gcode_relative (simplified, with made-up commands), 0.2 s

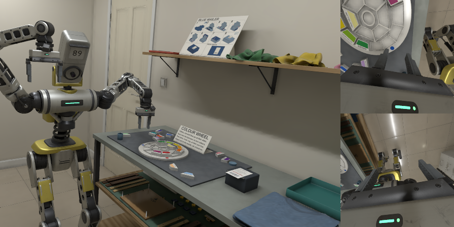R 282 -190 450, 0 0 -100, 0 -100 0, 110. L 190 421 156, 0 0 -100, -32 -95 0, 46. Base. Camera 1523 -562 598, -73 65 -20, 65 76 9

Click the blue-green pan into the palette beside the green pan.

T2 G91 G1 X-3.4 Y4.0 Z-0.4 A0.0 B-0.1 C0.5 S45.7
M100 (base) 0.9 0.0 0.0
